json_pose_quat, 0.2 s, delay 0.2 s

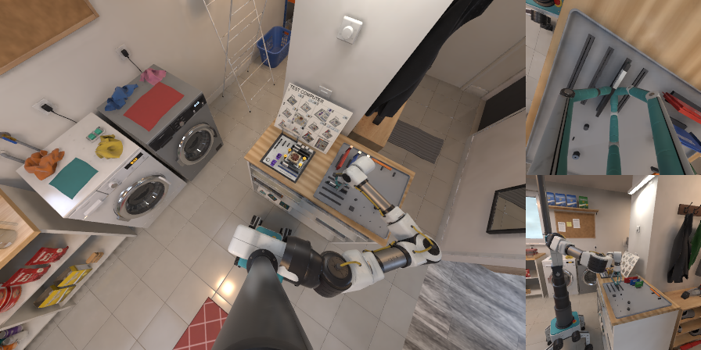R 505 -290 39, 0 0 -100, 98 -21 0, 1, tips 0 -10 198, 4 4 199, -3 4 199. Base. Camera 35 11 1066, 33 14 -93, 37 -93 -1
{"arm": {"position": [0.505, -0.290, 0.039], "rotation": [0.000, -0.777, -0.630, -0.002], "gripper": 0.001, "thumb": [0.000, -0.010, 0.198], "index": [0.004, 0.004, 0.199], "middle": [-0.003, 0.004, 0.199]}, "base": [0.000, 0.000, 0.000]}

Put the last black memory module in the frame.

{"arm": {"position": [0.506, -0.290, 0.091], "gripper": 0.034, "thumb": [0.000, 0.013, 0.189], "index": [-0.025, -0.014, 0.182], "middle": [0.025, -0.014, 0.182]}}
